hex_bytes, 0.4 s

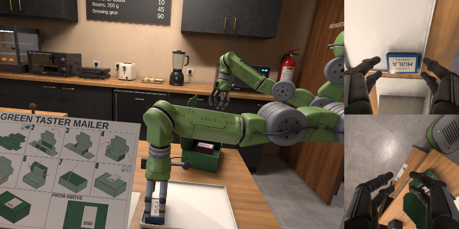R 271 263 1135, -12 99 -3, 46 3 -89, 34, tips 18 -25 146, 18 25 146, -18 25 147, -18 -25 146. L -14 415 518, 0 100 0, -2 0 -100, 92, tips 19 54 146, 18 -54 146, -18 -54 146, -18 54 147. Base. Camera 1243, 2 28 96, 100 -8 0

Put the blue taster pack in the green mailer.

800800800800800800BB28008008008008008008008008008008008007F88018DC8008008007327FB79180180086F801800869801800798801800800800
